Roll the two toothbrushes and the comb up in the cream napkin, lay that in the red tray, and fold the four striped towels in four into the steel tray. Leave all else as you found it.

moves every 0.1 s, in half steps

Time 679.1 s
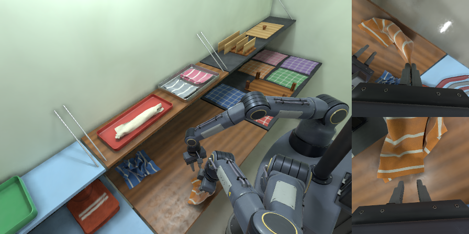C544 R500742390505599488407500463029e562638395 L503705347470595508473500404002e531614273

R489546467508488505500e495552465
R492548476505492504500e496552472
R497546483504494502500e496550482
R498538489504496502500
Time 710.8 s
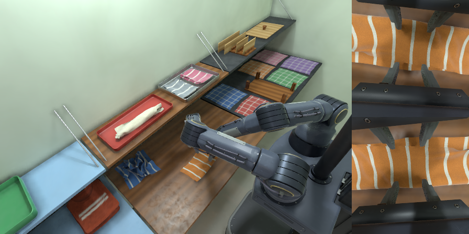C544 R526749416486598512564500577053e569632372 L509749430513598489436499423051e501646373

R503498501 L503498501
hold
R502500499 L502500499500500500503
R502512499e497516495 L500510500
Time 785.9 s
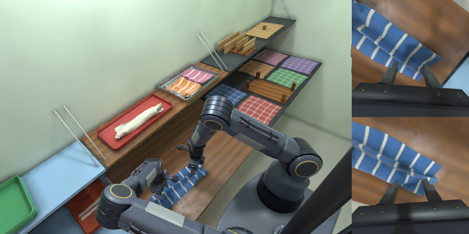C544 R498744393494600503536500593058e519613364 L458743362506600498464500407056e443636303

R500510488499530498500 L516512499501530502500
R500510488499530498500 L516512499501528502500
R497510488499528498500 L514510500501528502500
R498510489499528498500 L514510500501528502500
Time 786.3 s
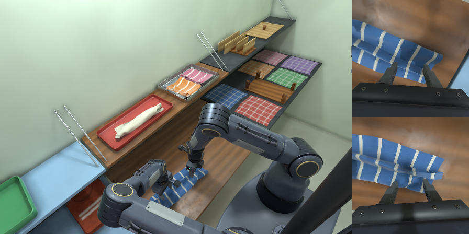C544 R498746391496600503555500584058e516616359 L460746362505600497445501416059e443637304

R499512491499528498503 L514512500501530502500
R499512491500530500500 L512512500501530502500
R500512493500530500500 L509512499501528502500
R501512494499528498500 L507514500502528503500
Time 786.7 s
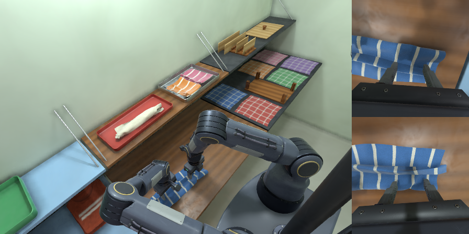C544 R497749389497600503571500570061e514620355 L462749362503600497429500430059e443639306

R501516497499522498500 L506516499501522502500
R502518499e489522497 L504518500501512502500
R501520502e490520504 L500520500
R501522502e491522508 L499522503
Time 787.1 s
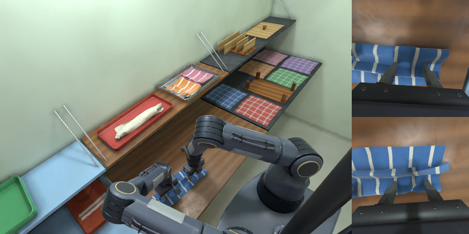C544 R497753389498600503576499565061e512624353 L463753362502600498424500435059e443642308

R500518500 L498518501
R502508499
L502500499
hold
hold
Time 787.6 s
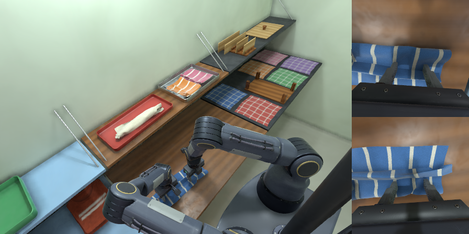C544 R497755389498600503576500565061e511626354 L462755362502600498424500435059e443643308

R495500508 L495498508
R490500514 L490498514
R486500518 L487500517
R487500517500502500497 L487500517
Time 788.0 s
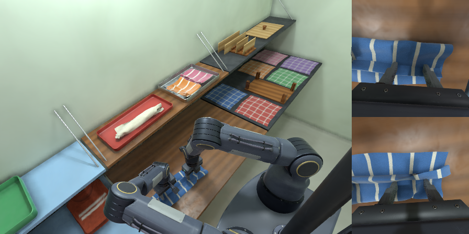C544 R494755392498600503576500565061e511627355 L460755365502600498424500435059e443644309

R486500518 L486500518
R486498518500500500500 L486498518
R484498520 L484498520
R483498518 L484498520e499516503
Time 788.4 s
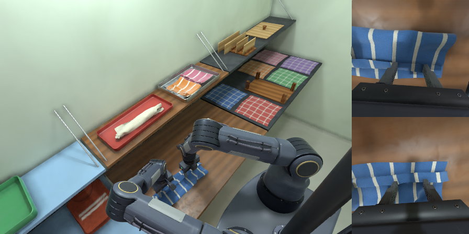C544 R491755396498600503576499565058e510630356 L457755369502600498424500435059e444646311

R484500520 L484498520
R481500522 L481500522
R480498524500500500503 L478498525
R478498525 L478498525
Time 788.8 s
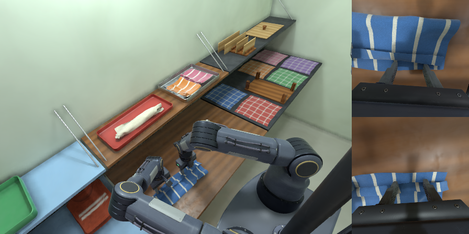C544 R487755401498600503576499565058e509633357 L452755374502600498424500435059e444649312

R478498525 L480498524
R479500523 L482498523
R483498518 L486498518
R490496514 L491498513
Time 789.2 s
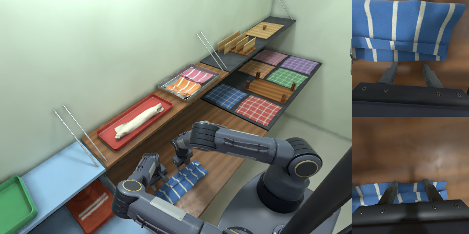C544 R482755405499600503576499565061e508636359 L448755378502600498424500435059e445652314

R494486506e499500498 L497486507
R497474502e502490492 L502472503
R497456499e506474487 L505454504
R500448500e509468487 L507448503
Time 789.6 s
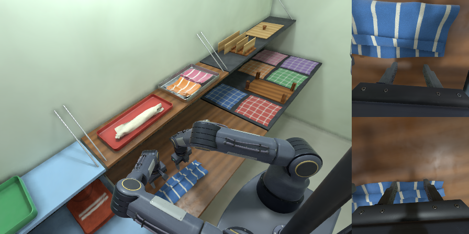C544 R481749406498600503576499565061e509634358 L448749379502600498424500435059e445649314

R500460500e506476491 L505460504
Re502494496 L504486500
R502498499
hold
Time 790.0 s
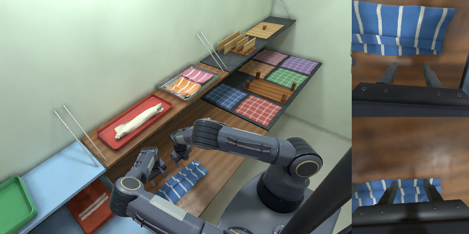C544 R481745406498600503576499565061e510630357 L449745380502600498424500435059e445646314

R506498494498500501505 L507498496500500500506
R521500473496498498500 L528500478497502499500
R536502452491498494509 L551502461496502498511
R539502445489498490500 L558502457496502498500e495492489
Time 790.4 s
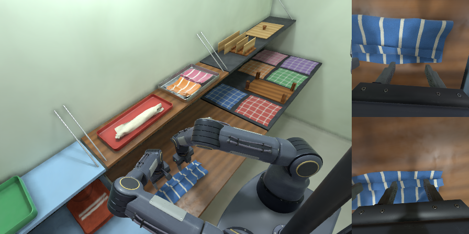C544 R486746399501600499576500565064e510628355 L455746374503600496423500436070e445644313

R537504453489498490500 L549504462496502498500e494496487
R531512466 L539510471e497502495
R527516476 L529516475499500498500e499502498
R520520483 L522520482
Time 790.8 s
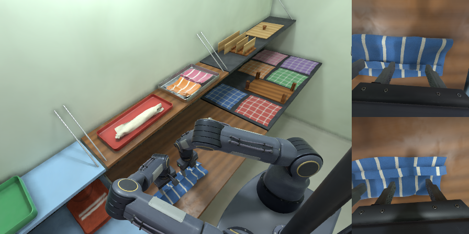C544 R492748393505600495575500566070e510627353 L462749368504600495423500437070e444643311

R515522486 L516522488
R510522494 L509522492
R504520500 L505520497
R500518500 L502518499
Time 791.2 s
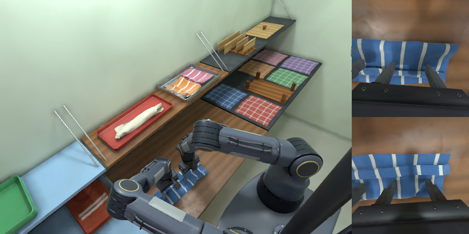C544 R493753392505600495575500566070e510629354 L464753367504600495423500437070e444645311

R502518499 L500518500
R502514499e494518501 L500514500
R500510500e494516499 L503510501
R498504501 L501504502
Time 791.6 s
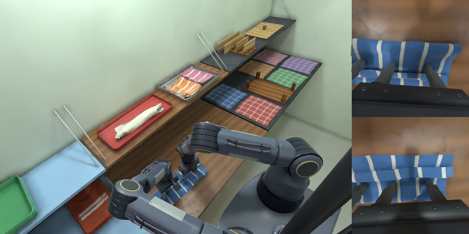C544 R492756391505600495575500566070e509632354 L464756367505600495423500436070e444647312

R499500503 L498500504
R497498507 L494498506
R495498508 L493496507
R494496509 L494496509
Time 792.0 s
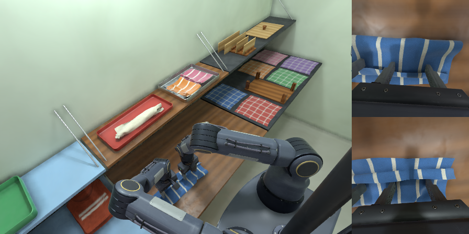C544 R491756393505600495575500566070e509633355 L462756369504600495423500437070e444648313

R493494507 L495494508
R493492507 L494492506
R494490509 L493490507
L496492505
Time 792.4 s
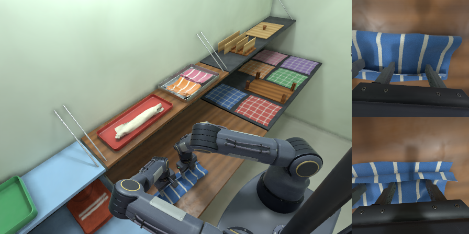C544 R490754395505600495575500566070e509633355 L461755370504600495423500437070e445648313

hold
hold
hold
hold
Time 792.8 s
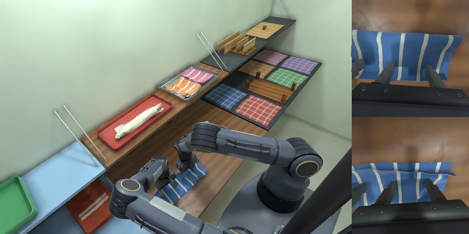C544 R489754395505600495575500566070e509633355 L461754370504600495423500437070e445648313

hold
hold
hold
hold
R511484488506502506497 L494484509496502498497
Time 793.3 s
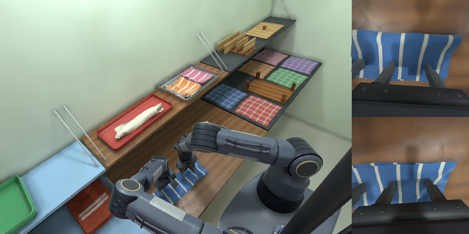C544 R490754395504600495575500566070e509633355 L460754370505600494423500437070e445648313

R521472477511502510495 L485472517494502494495
R527468471515502512500 L482468521491502494500
R524472473515504512500 L486474518490502492500
R518480477515504512500 L490480518490502492497
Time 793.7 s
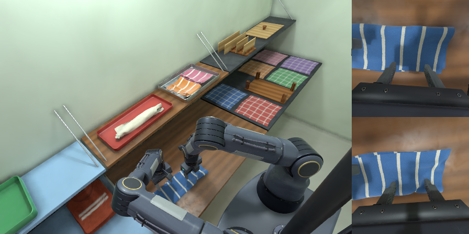C544 R494748389496600506577500564065e512623351 L457749375510599488422500438062e446648315

R513486475515504512494 L493486516491500494494
R503494470510502508500 L506492525495500496500
R488496462505502504500 L520496535496500498497
R477500455e496514437 L532498544
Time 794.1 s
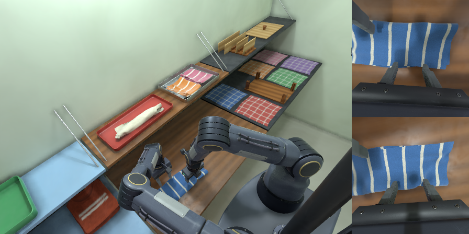C544 R493747382491599512578500563059e514619346 L458747380513598484422500438056e448651320

R469500451501502502497e495520425 L539500547
R468504456501502502500e495524439 L539504539500500500500
R470510467e494526457 L535510533
R472520475 L530518526
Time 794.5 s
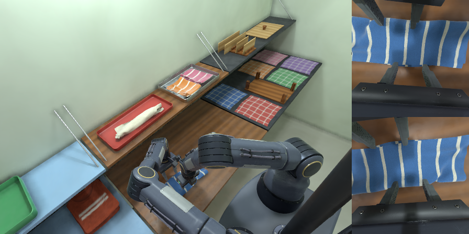C544 R486749374491599513579500562056e513623334 L466749388513598484422500438056e454654328

R473524479 L527524521
R483516487 L516516511
L508506505
hold
hold
